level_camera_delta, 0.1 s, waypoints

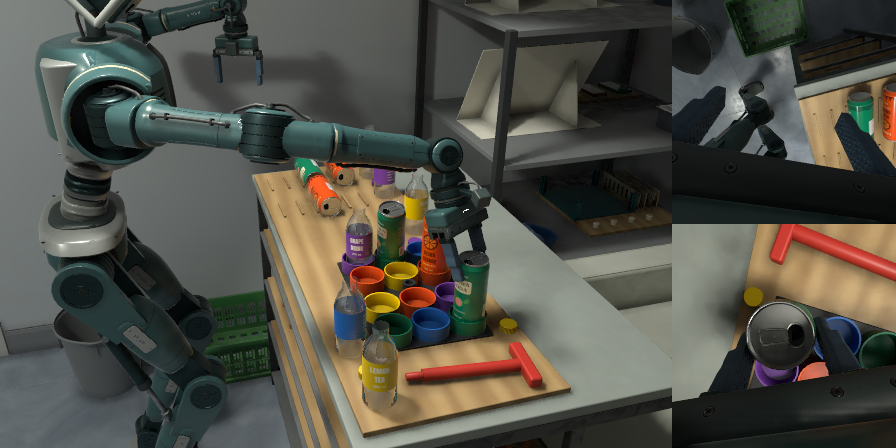R 229 621 1015, 27 93 -27, -74 1 -68, 58. L -282 503 1858, 0 100 0, 97 0 -25, 110. Base. Camera 763, -1 46 89, 100 2 0

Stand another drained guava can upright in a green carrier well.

R501502500501500500510 L500500500500501501500 B500500500
